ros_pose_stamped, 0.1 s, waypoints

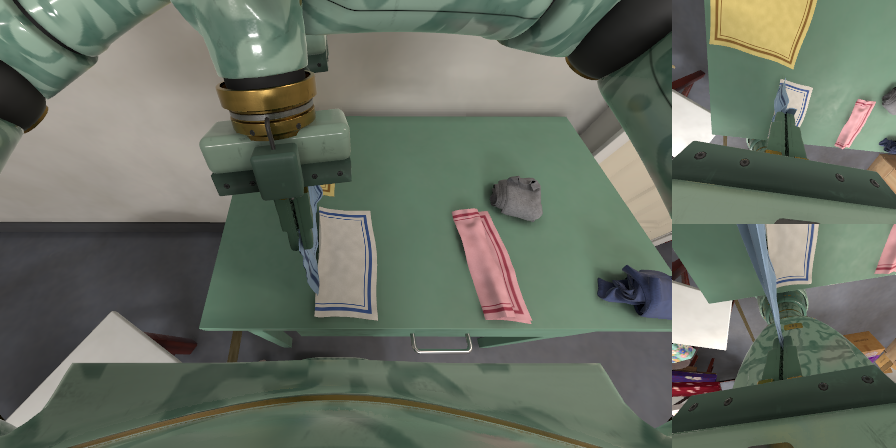R 282 38 1056, -35 -8 -93, 11 -99 4, 2. L 490 56 1048, -1 -11 -99, 0 -99 11, 2. Base. Head 0 60. Camera 155 0 1303, 50 0 -87, 0 -100 0
right_pose: {position: {x: 0.2816, y: 0.0382, z: 1.0563}, orientation: {x: 0.982, y: 0.050, z: -0.180, w: 0.030}}
right_gripper: {position: 0.0019}
left_pose: {position: {x: 0.4904, y: 0.0564, z: 1.0478}, orientation: {x: 0.998, y: 0.001, z: -0.005, w: 0.058}}
left_gripper: {position: 0.0016}
base: {forward: 0.0000, left: 0.0000, turn_left: 0.000}
head: {pan: 0.001, tilt: 1.047}

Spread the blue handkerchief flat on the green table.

right_pose: {position: {x: 0.2736, y: 0.0477, z: 1.0570}, orientation: {x: 0.980, y: 0.017, z: -0.195, w: 0.033}}
right_gripper: {position: 0.0000}
left_pose: {position: {x: 0.4868, y: 0.0595, z: 1.0441}, orientation: {x: 0.999, y: -0.002, z: -0.004, w: 0.046}}
left_gripper: {position: 0.0000}
base: {forward: 0.0000, left: 0.0006, turn_left: 0.000}
head: {pan: 0.001, tilt: 1.037}
